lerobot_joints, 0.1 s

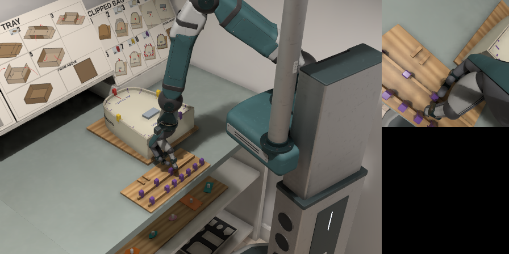R joints -51 45 125 3 35, 274 310 839, -52 -8 -85, 81 26 -52, 16, tips 21 8 125, 20 38 111, 5 40 64. Torso joints 717. Base. Camera -830 993 1979, 65 -46 -60, -57 -82 1
{"j1.pos": -50.6, "j2.pos": 44.6, "j3.pos": 125.0, "j4.pos": 3.5, "j5.pos": 35.3, "grip.pos": 17, "thumb_x.pos": 20.9, "thumb_y.pos": 7.8, "thumb_z.pos": 124.6, "index_x.pos": 20.0, "index_y.pos": 37.7, "index_z.pos": 111.4, "middle_x.pos": 5.0, "middle_y.pos": 40.3, "middle_z.pos": 64.4, "t1.pos": 717.5, "forward.pos": 0.0, "left.pos": 0.0, "turn_left.pos": 0.0}

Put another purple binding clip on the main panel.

{"j1.pos": -50.6, "j2.pos": 45.4, "j3.pos": 124.8, "j4.pos": 2.8, "j5.pos": 35.4, "grip.pos": 17, "thumb_x.pos": 20.9, "thumb_y.pos": 7.5, "thumb_z.pos": 124.6, "index_x.pos": 20.0, "index_y.pos": 37.7, "index_z.pos": 111.4, "middle_x.pos": 5.2, "middle_y.pos": 40.0, "middle_z.pos": 63.9, "t1.pos": 717.4, "forward.pos": 0.0, "left.pos": 0.0, "turn_left.pos": 0.0}
